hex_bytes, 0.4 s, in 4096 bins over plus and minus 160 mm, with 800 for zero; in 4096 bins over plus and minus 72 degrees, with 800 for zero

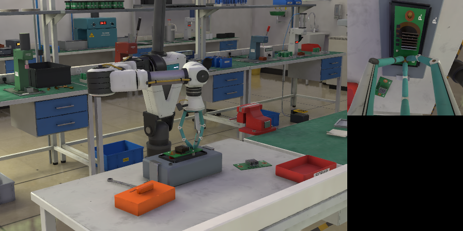R 73 563 1834, 0 100 0, -28 0 96, 9, tips 0 -10 199, 10 5 199, -10 6 199. Base. Camera 671, 0 23 97, 100 1 0

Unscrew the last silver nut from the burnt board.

8058018018018052CFFFF800800800800800800800800800800800800
